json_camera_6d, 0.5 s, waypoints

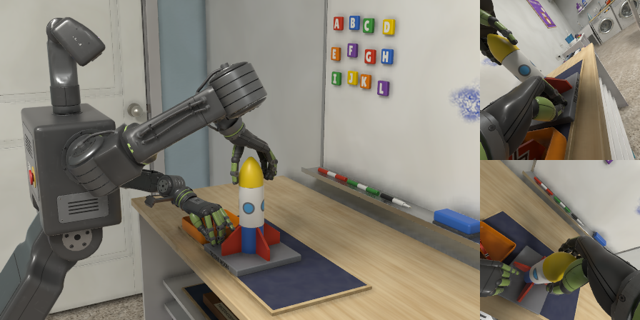R 28 43 1469, 1 97 25, 85 -14 51, 74, tips 15 2 125, 21 91 125, 4 91 125, -13 92 122, -28 91 108. L -72 222 1542, 38 92 -11, -61 34 71, 0, tips 14 -47 122, 22 -52 126, 3 -50 125, -12 -47 122, -28 -90 109. Base. Camera 643, -1 -97 -25
{"right": {"position": [0.028, 0.043, 1.469], "rotation": [-0.525, -0.208, 0.825, 0.851, -0.137, 0.507], "gripper": 0.074, "thumb": [0.015, 0.002, 0.125], "index": [0.021, 0.091, 0.125], "middle": [0.004, 0.091, 0.125], "ring": [-0.013, 0.092, 0.122], "little": [-0.028, 0.091, 0.108]}, "left": {"position": [-0.072, 0.222, 1.542], "rotation": [-0.691, 0.204, -0.693, -0.612, 0.345, 0.711], "gripper": 0.000, "thumb": [0.014, -0.047, 0.122], "index": [0.022, -0.052, 0.126], "middle": [0.003, -0.050, 0.125], "ring": [-0.012, -0.047, 0.122], "little": [-0.028, -0.090, 0.109]}, "base": [0.000, 0.000, 0.000]}

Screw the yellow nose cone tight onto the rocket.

{"right": {"position": [0.028, 0.044, 1.468], "rotation": [-0.496, -0.213, 0.842, 0.868, -0.129, 0.479], "gripper": 0.061, "thumb": [0.015, 0.009, 0.125], "index": [0.021, 0.083, 0.125], "middle": [0.004, 0.083, 0.125], "ring": [-0.013, 0.083, 0.122], "little": [-0.028, 0.080, 0.109]}, "left": {"position": [-0.073, 0.230, 1.545], "rotation": [-0.692, 0.199, -0.694, -0.619, 0.332, 0.712], "gripper": 0.001, "thumb": [0.015, -0.047, 0.122], "index": [0.021, -0.044, 0.123], "middle": [0.004, -0.048, 0.124], "ring": [-0.012, -0.047, 0.121], "little": [-0.028, -0.090, 0.109]}, "base": [0.000, 0.000, 0.000]}
